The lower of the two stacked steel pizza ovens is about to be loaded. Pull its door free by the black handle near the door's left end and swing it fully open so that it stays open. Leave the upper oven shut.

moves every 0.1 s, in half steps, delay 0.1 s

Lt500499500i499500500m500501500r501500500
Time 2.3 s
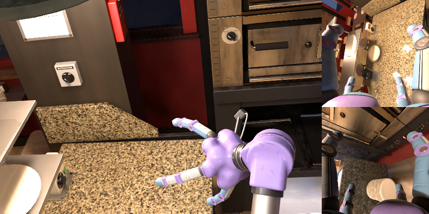C537 R786693542544552573584505445196t500390679i609500679m500609679r391500679 L493684428442558557577514563196t500610679i610500679m500390679r390500679

L503508512504502496500t500488500i488500500m500512500r512500500
L510518531509502487500i488500500m500512500r512500500
L516530557511504477500t500490500i489500500m500511500r511500500
L522540574515506470500t500494500i489500500m500511500r511500500
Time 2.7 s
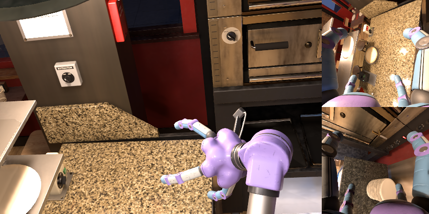C537 R786693542544552573584505445196t500390679i609500679m500609679r391500679 L495688435449560561578504562175t500597679i597500679m500403679r403500679

L527542583519508468500t500495500i489500500m500511500r511500500
L528542589519508468500t500495500i489500500m500511500r511500500
L532538587517506468500t500493500i489500500m500511500r511500500
L531532583515504468500t500492500i489500500m500511500r511500500
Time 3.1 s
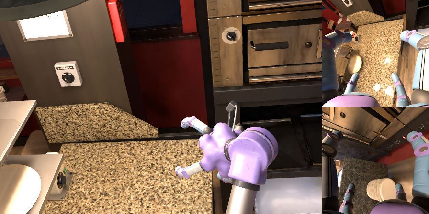C537 R786693542545553572584505445196t500390679i609500679m500609679r391500679 L502697453467562571579477557154t500590679i584500679m500416679r416500679

L527528576515504472500t500492500i489500500m500511500r511500500
L523522566513504476500t500491500i489500500m500512500r511500500
L523518560512506479500t500491500i488500500m500512500r512500500
L522516554508504481500t500491500i488500500m500512500r512500500
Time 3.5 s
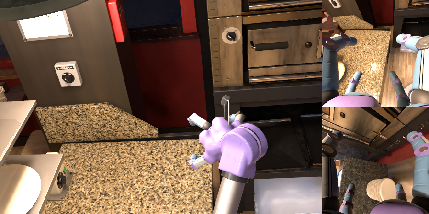C537 R786693542545553572584505445196t500390679i609500679m500609679r391500679 L508702468480560578574457552129t500579679i570500679m500431679r430500679

L527520565509504477500t500491500i488500500m500512500r512500500
L534524587513504470500t500491500i495500500m500505500r505500500
L537528600514504466500t500489500i495500500m500505500r505500500
L542528602514504464500t500488500i496500500m500504500r504500500
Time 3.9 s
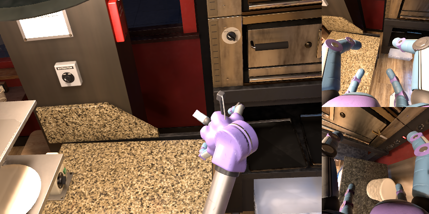C537 R786693542545553572583505445196t500390679i609500679m500609679r391500679 L515707485495555583565438545107t500567679i560500679m500440679r440500679

L541528600514504466500t500499499i497500499m500503499r503500499
L542526602514504466500t500493498i485500497m500515497r515500497
L544524602514504466500t500495500i499500500m500501500r501500500
L545524600514504466500t500491499i491500498m500509498r509500498
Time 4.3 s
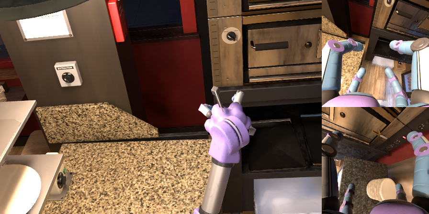C537 R786693542545553572583505445196t500390679i609500679m500609679r391500679 L525712507511546588547420536088t500558678i551500678m500450678r449500678

L545524600514502466500t500499501i506500501m500494501r494500501
L545524600514502466500
L548522601514502466500
L547524599512502466500
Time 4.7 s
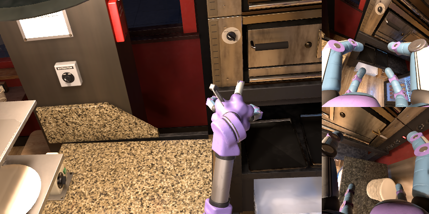C537 R786693542545553572583505445196t500390679i609500679m500609679r391500679 L535717528523533592526407527092t500556679i555500678m500445678r445500678

L547524599512502466500
L547522599514500466500
L549522599514500466500
L551522597512500466500
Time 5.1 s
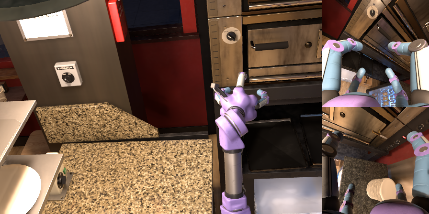C537 R786693542545553572583505445196t500390679i609500679m500609679r391500679 L546721550531519593502402519093t500556679i556500679m500444679r444500679

L551524597512500466500
L553524597512500466500
L553524597512498466500
L555524595512496466500
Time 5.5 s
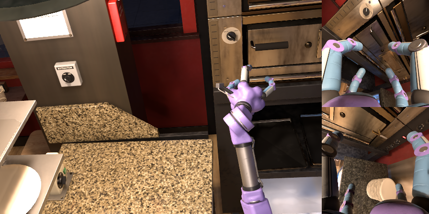C537 R786693542545553572583505445196t500390679i609500679m500609679r391500679 L557726570534504594477403512093t500556679i556500679m500444679r444500679

L557524592512496466500
L559524592512496466500
L559524592510496467500
L561524592510496467500
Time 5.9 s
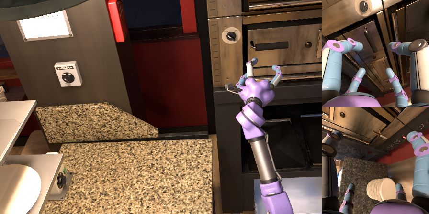C537 R786693542545553572583505445196t500390679i609500679m500609679r391500679 L570730590531488594454411504093t500556679i556500679m500444679r444500679

L563524592510494467500
L564524589510494465500
L557522576507494469500
L543516558505492475500
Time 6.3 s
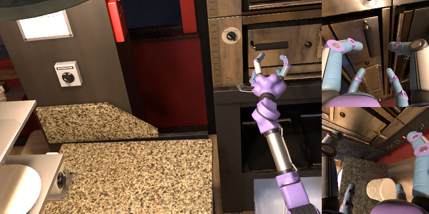C537 R786693542545553572583505445196t500390679i609500679m500609679r391500679 L584735609524476594434425498093t500556679i556500679m500444679r444500679

L524510536502494486500
L508504515501496494500
hold
hold
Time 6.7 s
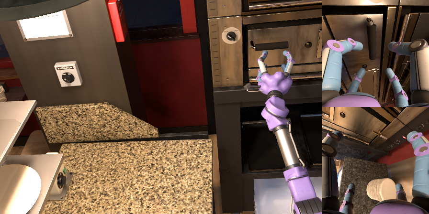C537 R786693542544552573584505445196t500390679i609500679m500609679r391500679 L587736613520473594429430495093t500556679i556500679m500444679r444500679

L498500500500500500500
hold
L501498506498500500500t500493500i493500500m500507500r507500500
L510490533492498501500t500488500i489500500m500511500r511500500
L517484561488496499500t500488500i489500500m500511500r511500500
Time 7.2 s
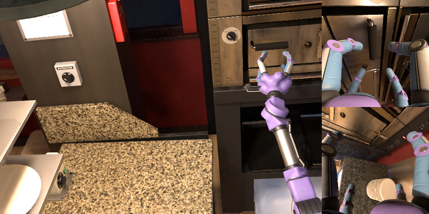C537 R786693542544552573584505445196t500390679i609500679m500609679r391500679 L587736614520474595429430496086t500553679i553500679m500447679r447500679

L520484572484494500500t500487500i489500500m500511500r511500500
L520488570484494500500t500488500i489500500m500511500r511500500
L519490560486496502500t500487500i488500500m500512500r512500500
L514494553486496502500t500487500i488500500m500512500r512500500
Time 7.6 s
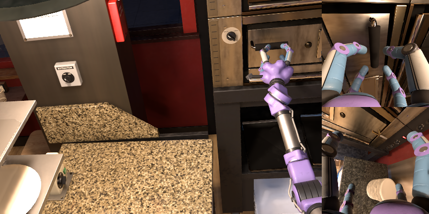C537 R786693542545552573584505445196t500390679i609500679m500609679r391500679 L591733629517484597429429500055t500536679i539500679m500461679r461500679

L509496541488496501500t500489500i488500500m500512500r512500500
L505496530492496501500t500499499i495500500m500505500r505500500
L503502526494498499500t500493495i491504495m497508495r505500496
L502502522496498498500t500491494i491506494m495509494r505497495
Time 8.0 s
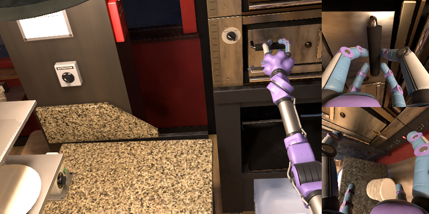C537 R786692542545552573584505445196t500390679i609500679m500609679r391500679 L593732636515490598430429503043t500531680i532497680m503468680r470502679

L499502512496498500500i492505495m494508495r507496495
L501502508t500491496m494508497r507495497
Lt500490496i492506497m494509497r508495497
Lt500490496i491506496m494510496r509495497
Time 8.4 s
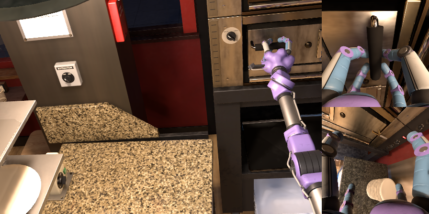C537 R786693542544552573584505445196t500390679i609500679m500609679r391500679 L593732638514491599430429504038t500528678i529498677m502471677r471502677

Lt500490495i490506495m494510495r510495496
Lt500489495i489506495m494512494r511495495
hold
Lt500488494i487507494m493513494r513494494
Lt500487494i486507494m493514493r514494494
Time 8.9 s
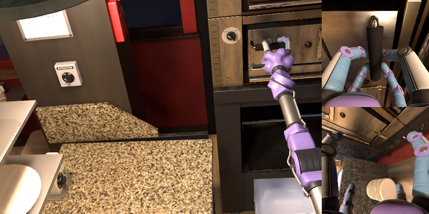C537 R786693542544552573584505445196t500390679i609500679m500609679r391500679 L593732639514492599430429504036t500527678i528499677m502472677r472502677

Lt500486493i485508493m493516492r515493493
hold
Lt500485492i483508491m492518491r517493492
hold
L500504496504500498500t500483491i481509490m491520489r519493490
L499508490508500499500
L498514478516500498500t500481490i479509489m491522488r521492489
L499518470520500498500t500480489i478510488r522491488
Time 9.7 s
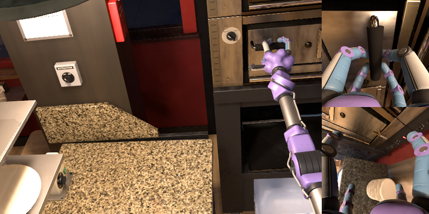C537 R786693542544553573584505445196t500390679i609500679m500609679r391500679 L593732638514488598430429501036t500527678i528499677m502472677r472503677

L499518470520502498500i476501486m498524486r524497486
L497518472516502498500
L497518474516500496500t500479488i475502485m498525485r526497485
L499520474514500496500i476505486m494524486r523495487
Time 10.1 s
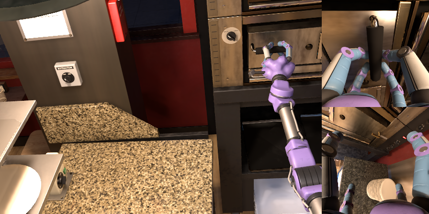C537 R786693542544552573584505445196t500390679i609500679m500609679r391500679 L593734633514476596429430493029t500524677i524495675m505476675r477505674

L497522474516500496500t500483490i479507487m492522487r519493489
L496524468518500498500t500486493i481504489m495519489r516495490
L496524464520500498500m499515492r512499493
L498526464520500498500t500490495i487500492r513499492
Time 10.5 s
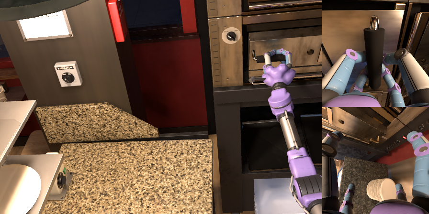C537 R786693542544552573584505445196t500390679i609500679m500609679r391500679 L593737628514466593428432485004t500512671i511500668m501488669r490501668

L498532460520500498500t500489495i486500492m499516491r514499492
L496546450526500497500t500489494
L496562442530500497500t500489494
L493574440530500495500t500490495i487500493m499514492r511499493
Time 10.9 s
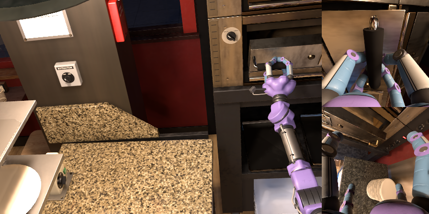C537 R786693542544552573584505445196t500390679i609500679m500609679r391500679 L592744620513451586428436475003t500511672i510500670m501489670r491500669

R500500500 L494578446528500495500t500492497i490500495m499511494r508500496
L495580454522500498500t500494497i492500496m499509495r506500497
L496580462514500498500t500496498i495500497m500507497r504500499
L497576470t500498500i498500500m500503500r500500501
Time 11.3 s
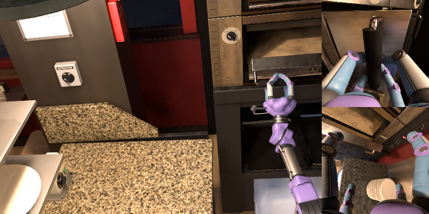C537 R786693542544552573584505445196t500390679i609500679m500609679r391500679 L591759610512438577427442464004t500511673i511500671m501488672r490500671

L497572476t500501501i503500502m499499501r497500502
L496568484498502500500t500503502i504501502m499497501r495500503
L497564490t500504502i505501502m498496501r493501503
L499556494496500500500i504501503m498497502r494501504
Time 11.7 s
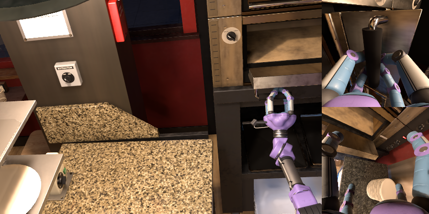C537 R786693542544552573584505445196t500390679i609500679m500609679r391500679 L591773606512437577426443464011t500514675i516499675m502483675r486499674

L500548498496500500500t500509503i507502505m498494504r492500505
L502540500496500500500i506502505
L500532502496500500500i505502503m497497502
L500524502494500501500t500501501
